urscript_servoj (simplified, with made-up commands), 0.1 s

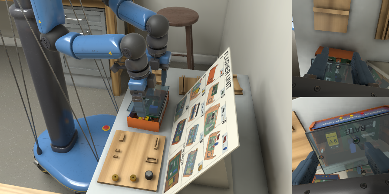R joints 20 -6 112 8 -100 -13, 411 -306 85, 15 9 -99, 9 99 10, 94. L joints -48 26 69 -1 -96 -47, 425 -159 76, 0 2 -100, 100 -9 0, 46. Torso joints 755. Base. Camera 542 -1037 695, -14 77 -62, 98 18 0
right: servoj([0.3515, -0.0976, 1.9466, 0.1330, -1.7377, -0.2244])
right: rq_move(0)
left: servoj([-0.8330, 0.4575, 1.1986, -0.0123, -1.6730, -0.8270])
left: rq_move(129)
set_torso([0.755])
set_base([0.000, 0.000, 0.0000])

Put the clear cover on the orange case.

right: servoj([0.3493, -0.0971, 1.9405, 0.1508, -1.7394, -0.2218])
left: servoj([-0.8356, 0.4592, 1.2011, -0.0014, -1.6596, -0.8263])
set_base([0.000, 0.000, 0.0003])
